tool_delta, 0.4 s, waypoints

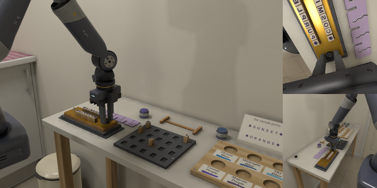R -122 445 905, 1 100 0, 65 0 76, 24. Camera 493, 0 36 93, 100 -1 0

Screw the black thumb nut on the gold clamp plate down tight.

R500499501500500585496
